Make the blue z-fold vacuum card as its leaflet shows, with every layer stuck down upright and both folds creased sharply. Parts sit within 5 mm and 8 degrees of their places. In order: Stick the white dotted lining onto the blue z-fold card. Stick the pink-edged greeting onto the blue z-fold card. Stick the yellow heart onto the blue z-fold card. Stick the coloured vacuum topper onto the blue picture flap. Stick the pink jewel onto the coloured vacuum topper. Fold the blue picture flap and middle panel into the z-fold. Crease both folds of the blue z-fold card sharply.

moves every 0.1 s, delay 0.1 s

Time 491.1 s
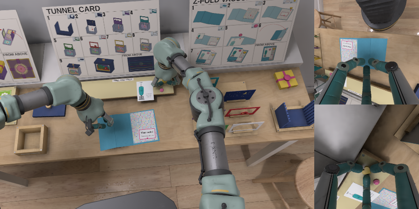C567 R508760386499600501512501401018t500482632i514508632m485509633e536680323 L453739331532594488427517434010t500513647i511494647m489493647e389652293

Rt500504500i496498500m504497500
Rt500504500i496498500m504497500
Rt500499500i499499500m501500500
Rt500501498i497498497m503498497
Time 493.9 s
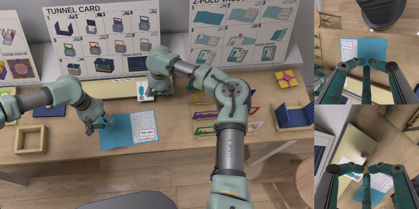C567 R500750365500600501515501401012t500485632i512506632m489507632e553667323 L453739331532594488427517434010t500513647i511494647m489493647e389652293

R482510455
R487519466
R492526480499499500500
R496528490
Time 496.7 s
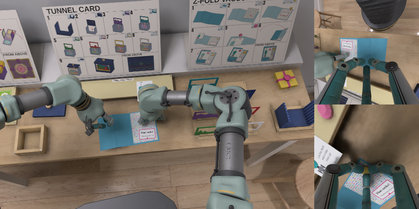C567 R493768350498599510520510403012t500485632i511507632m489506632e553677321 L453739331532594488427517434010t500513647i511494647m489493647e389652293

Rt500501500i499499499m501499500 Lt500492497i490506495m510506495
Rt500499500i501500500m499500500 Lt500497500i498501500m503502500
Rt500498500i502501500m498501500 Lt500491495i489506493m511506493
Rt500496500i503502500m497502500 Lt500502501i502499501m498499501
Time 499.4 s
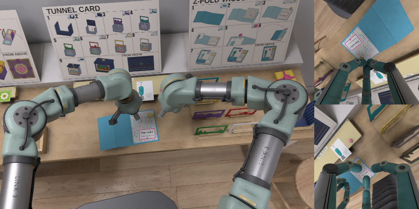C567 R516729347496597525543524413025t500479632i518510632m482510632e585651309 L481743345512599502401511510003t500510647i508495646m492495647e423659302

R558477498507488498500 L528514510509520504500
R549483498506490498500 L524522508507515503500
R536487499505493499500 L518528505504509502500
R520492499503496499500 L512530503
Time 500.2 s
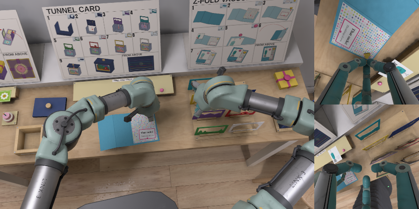C567 R539720347494594534557531424025t500479632i518510632m482510632e603652293 L493757349508599510406505534003t500510647i508495646m492495647e438672301

hold
hold
hold
hold
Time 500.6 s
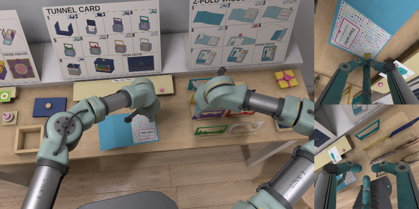C567 R539720347494594534557531424025t500479632i518510632m482510632e603653293 L493757349508599510406505534003t500510647i508495646m492495647e438673301

hold
R498498499
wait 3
Rt500500501i500500501m500501501
Rt500493506i506504506m494504506
Rt500476514i523513515m477513515
Rt500455516i538522516m462522516
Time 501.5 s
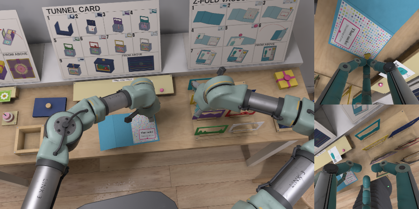C567 R539720347494594534557531424027t500478634i519511634m481511634e603652293 L493757349508599510406505534003t500510647i508495646m492495647e438673301

Rt500449508i545526508m455526508
Rt500462501i531518501m469518501
Rt500479497i519511497m481511497
Rt500492498m492505498
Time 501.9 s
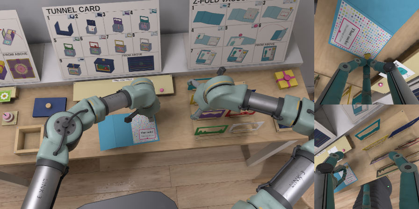C567 R539720347494594534557531424130t500426648i563536649m437536649e603652293 L493757349508599510406505534003t500510647i508495646m492495647e438673301

hold
Rt500505499i497498499m503498499 L499500499
Rt500514500i490494500m510494500 L499507500
Rt500514500 L499514501
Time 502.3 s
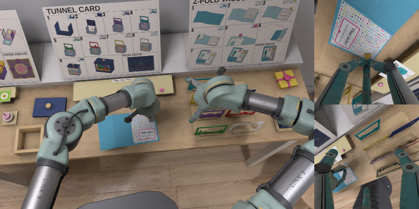C567 R539720347494594534557531424142t500419647i569540647m430540647e603652293 L493757349508599510406505534003t500510647i508495646m492495647e438673301

Rt500510500i490495500m510495500 L499517500
Rt500506500i491495500m509495500 L499515500
Rt500504500i491495500m509495500 L499512499
Rt500504500i491495500m509494500 L499509499e509508497
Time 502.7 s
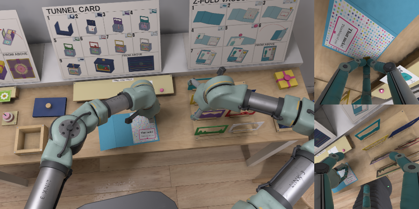C567 R539720347494594534557531424113t500435647i555532647m444532647e603652293 L493763350508599510406505534003t500509647i508495646m492495647e440678299

Rt500506500i491495500m509494500 L499510498
R499499499t500507500i491494500m509494500 L500512498i501500501
Rt500508500i490494500m510495500 Lt500502501
Rt500508500i490494500m510495500 Li502500502
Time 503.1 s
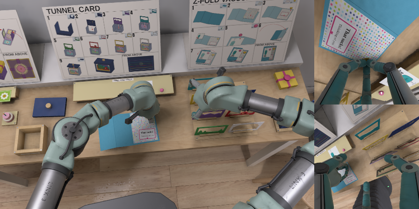C567 R539720347494594534557531424095t500441647i546527647m453526647e603653293 L493764350508599511406504534001t500508645i507495646m492495647e441678299

Rt500508500i490494500m510495500 L500512497t500503502i503500502
Rt500508500i489494500m510494500 Lt500503502i503500502
Rt500509500i489494500m511494500 Lt500504503
Rt500511500i489494500m511494500 Li504500503
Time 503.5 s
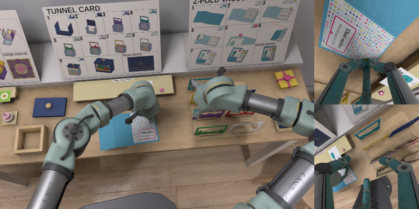C567 R539720347494594534557531424071t500450647i535520647m465521647e603653294 L493764351508599511406504534001t500508645i506495645m492495647e442678299

Rt500512500i489493500m511493500 Li505500503
Rt500512500i489493500m511493500 Lt500506504
Rt500513500i494497500m510494500
Rt500513499i494497499m506497499 Li506500504
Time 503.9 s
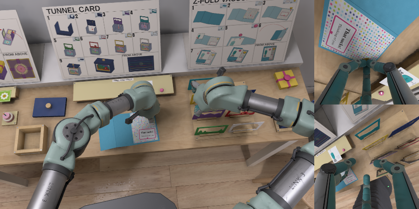C567 R539720347494594534557531424039t500466647i521512647m479512647e603653294 L493764351508599511406504534000t500507645i506495645m492495647e442678299

Rt500513499m504498499 Lt500507504
Rt500503499i493496498m506497498 Li507500504
Rt500511495i481489490m518490490 L500512497t500507504i507499504
Rt500502500i499499499m501499499 Lt500508504i508499504
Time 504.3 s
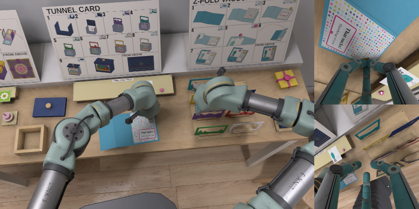C567 R539720347494594534557531424024t500478646i517510646m484509646e603653294 L493764351508599511406504534001t500508646i506496646m492495647e442678299

Rt500511496i489494493m511494493
Rt500496503i509505505m491505505 Li508498504
Rt500501500i499500500m501500500 Lt500509504
Rt500508497i490495495m509495495 Li509498504
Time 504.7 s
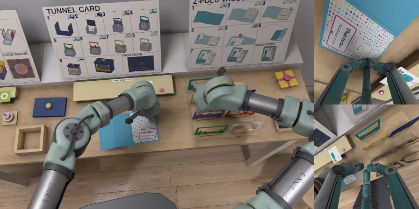C567 R539720347494594534557531424009t500483644i509505643m491505643e603653294 L493764351508599511406504534001t500508646i507496646m492495647e442678299

Rt500499502i505503503m494503503 Lt500509504i509497504
Lt500509504
Li510496504
Lt500510504
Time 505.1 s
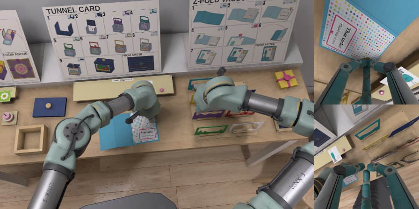C567 R539720347494594534557531424012t500484646i511506645m488506645e603653294 L493764351508599511406504534001t500508646i507497646m492495647e442678299

Ri502501500
Lt500510505i510495505
hold
Lt500511505i511495505
hold
Li511495506
Li512494506
Lt500512506
hold
Li513493506
R500500501
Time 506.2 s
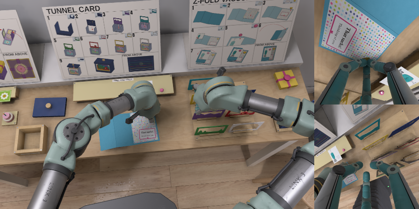C567 R539720347494594534557531424021t500481647i516509647m484509647e603653294 L493764351508599511406504534001t500508646i507496646m492495647e442678299

Lt500513506i513493506
hold
Li514492506
Lt500514505
hold
Li514492506
L498507496t500517505i517490506m498499500
L498497496t500517505i518489506
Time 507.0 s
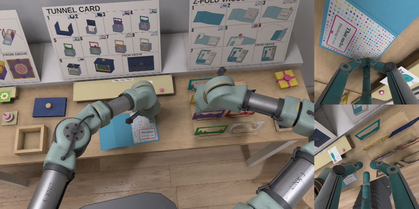C567 R539720347494594534557531424021t500481647i516509647m484509647e603653294 L493764351508599511406504534002t500509646i507497646m492495647e442678299

L498487497t500517505i518488506
L498477497t500507502i516490505
R494500496502498499500e497498503 L496468497500498499500t500492498i503498501
R485504493506496497500e492500509 L490463496498494499500t500488496i490506496
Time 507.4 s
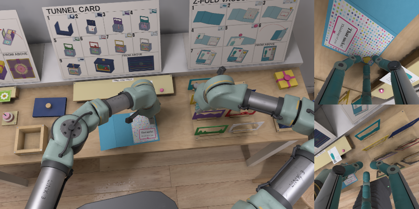C567 R539721348494594534557531424021t500481647i516509647m484509647e603652294 L493760351508599510406504534027t500524651i524486652m490494647e439673301

R474510490510494495500e485503517 L483467495496489498500i487508496
R465515489513492494500 L475475494493484497500t500495498i490506496
R460519489515490493500 L470482494492481496500
R457521489517490493500 L467486493491480495500e470489501
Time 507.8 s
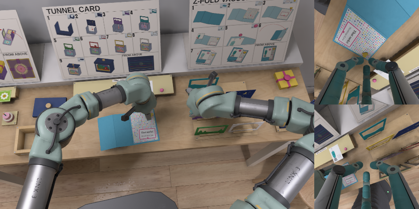C567 R531724345496590544564536432021t500481647i516509647m484509647e596654301 L488750349510599506402508520010t500513647i512493648m490494647e430666302

R455522491517489493500 L467487492491480495500e470488500
R453522494517489493500 L467487491491479495500
R451525499517490493500 L468488489491479496500
R448526504517490494500 L469488488491479496500
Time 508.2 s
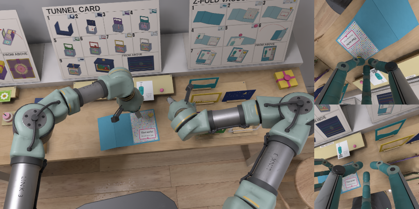C567 R518731344497581558574541446021t500481647i516509647m484509647e585660309 L478746347514599500401514499009t500513647i511493647m490494647e421662302

R447528509516490494500 L470489486491479496500
R447529512516490494500 L471490484491479495500
R453532514515491493500 L472491482491479495500
R461536514515491494500 L472492480491479496500
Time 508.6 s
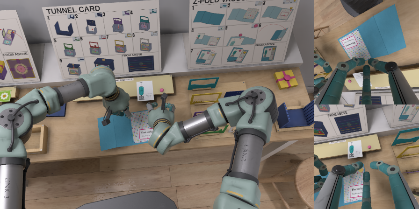C567 R498742348495568574583543466021t500481647i516509647m484509647e561675320 L467742342521598493407518469009t500513647i511493647m490494647e406658299

R473535512513492495500 L472492478491479496500
R486531509510494496500 L473492478491480496500
R495522505506496497500 L476492479492481496500
R499512502 L479493482493484496500e474493489
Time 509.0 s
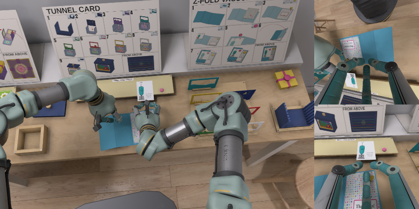C567 R489753353493557582588542479021t500481647i516509647m484509647e552685319 L458740335528595489418518446009t500513647i511493647m490494647e394655295

L485495487495488497500e481495491
L491497492
hold
hold
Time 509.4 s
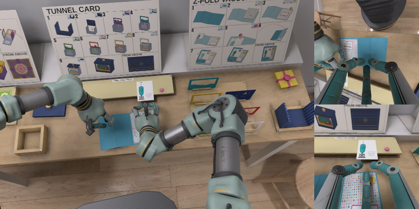C567 R489756353492556583589541481021t500481647i516509647m484509647e552686319 L453739332532594488426517435009t500513647i511493647m490494647e389653293

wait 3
R500498498
R501498498
R501498498
hold
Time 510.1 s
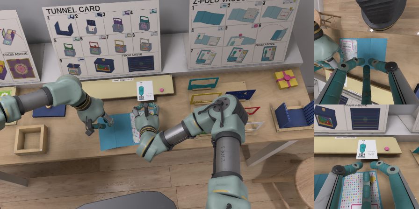C567 R489756353492556582589541481021t500481647i516509647m484509647e552686319 L453739331532594488426517434009t500513647i511493647m490494647e389653293

hold
R499502507
R498506515
R498507521
R498506522
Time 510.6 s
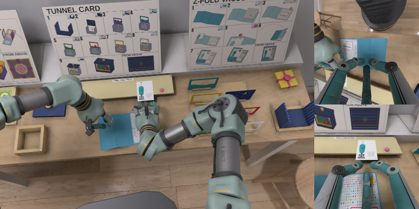C567 R489757356492556582589541480021t500481647i516509647m484509647e551685320 L453739331532594488426517434009t500513647i511493647m490494647e389653293

R499504521
R498501519
R498500516 L500498498
R498499513
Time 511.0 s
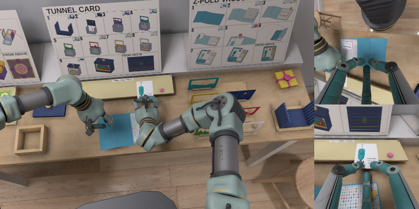C567 R489759363492556583589541480021t500481647i516509647m484509647e550684320 L453739331532594488426517434009t500513647i511493647m490494647e389653293

R499499508
hold
hold
hold
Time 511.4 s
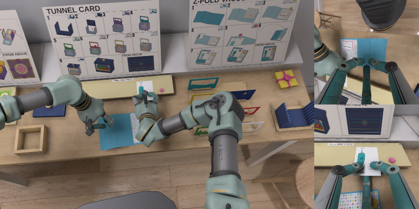C567 R488759367492556582589541480021t500481647i516509647m484509647e549683321 L453739331532594488426517434009t500513647i511493647m490494647e389653293

Rt500505500i496498500m505498500
R500498499t500506500
Rt500506499i496498500m505497499
Rt500506500i495498500m505497500
Rt500506500i495498500m505497500
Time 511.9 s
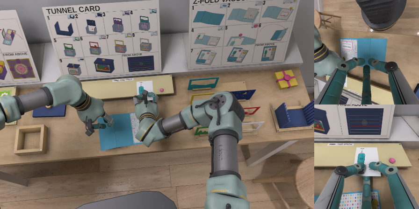C567 R488759367492556583589541481012t500486647i513507647m488507647e549683321 L453739331532594488426517434009t500513647i511493647m490494647e389653293

Rt500505500i495497500
Rt500507499i494497499m506496499
Ri493497499m502498499
Rt500504498i497499498m504497498
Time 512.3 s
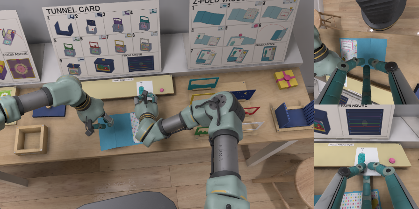C567 R488758366492556583589542481005t500490648i510504648m490506648e549683321 L453738331532594488426517434009t500513647i511493647m490494647e389653293

Rt500506496i494498496m508495495
Rt500508495i490496494m512493493
Ri491496495
hold
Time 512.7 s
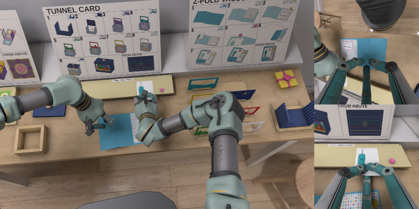C567 R488758367492555583589542481002t500491647i508503646m492505647e549683321 L453739331532594488426517434009t500513647i511493647m490494647e389653293

Rm509494495
R501500498
hold
hold
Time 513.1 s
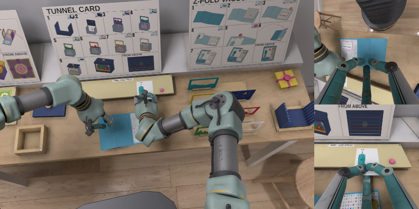C567 R488758367492555583589542481000t500492647i507502646m493505647e549683321 L453739331532594488426517434009t500513647i511493647m490494647e389653293

R501499498
hold
hold
R501498498
